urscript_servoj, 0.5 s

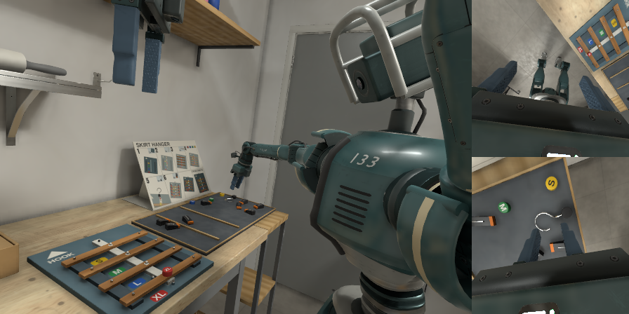R joints 114 100 -116 44 -87 70 -16, 215 -830 84, 20 -18 -96, -64 -77 1, 36. L joints 147 11 -129 62 -32 102 -144, 467 113 454, 0 0 -100, 0 -100 0, 110. Torso joints 458. Base. Camera 374 474 425, -11 -98 -15, -99 9 13
servoj([1.9811, 1.7518, -2.0254, 0.7741, -1.5188, 1.2218, -0.2816]) # right
rq_move(170) # right
servoj([2.5706, 0.1984, -2.2533, 1.0771, -0.5646, 1.7755, -2.5102]) # left
rq_move(0) # left
set_torso([0.458])
set_base([0.000, 0.000, 0.0000])

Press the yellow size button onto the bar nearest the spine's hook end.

servoj([1.9795, 1.7594, -2.0117, 0.7865, -1.5316, 1.2266, -0.2757]) # right
servoj([2.5747, 0.2037, -2.2533, 1.0848, -0.5647, 1.7735, -2.5092]) # left
set_base([0.042, -0.050, -0.0028])
